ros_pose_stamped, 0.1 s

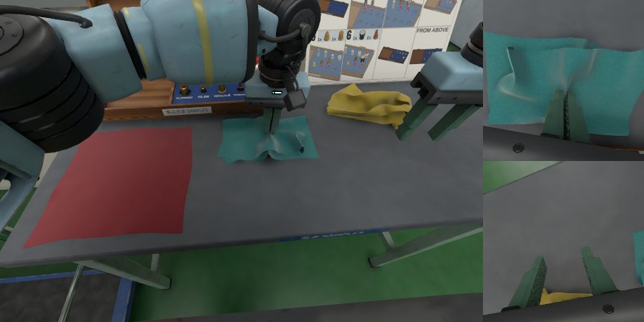R 453 -322 111, 0 -1 -100, 9 100 -1, 45. L 556 -91 37, -1 0 -100, 11 99 0, 3. Base. Head -4 53. Camera 231 -5 354, 60 -4 -80, -7 -100 0
right_pose: {position: {x: 0.4531, y: -0.3219, z: 0.1113}, orientation: {x: -0.044, y: -0.999, z: 0.005, w: 0.000}}
right_gripper: {position: 0.0452}
left_pose: {position: {x: 0.5563, y: -0.0906, z: 0.0365}, orientation: {x: -0.057, y: -0.998, z: 0.000, w: 0.003}}
left_gripper: {position: 0.0030}
base: {forward: 0.0000, left: 0.0000, turn_left: 0.000}
head: {pan: -0.069, tilt: 0.926}

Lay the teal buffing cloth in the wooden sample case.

right_pose: {position: {x: 0.4528, y: -0.3221, z: 0.1111}, orientation: {x: -0.044, y: -0.999, z: 0.005, w: 0.000}}
left_pose: {position: {x: 0.5544, y: -0.0901, z: 0.0655}, orientation: {x: -0.057, y: -0.998, z: 0.000, w: 0.003}}
left_gripper: {position: 0.0052}
base: {forward: 0.0001, left: 0.0000, turn_left: 0.000}
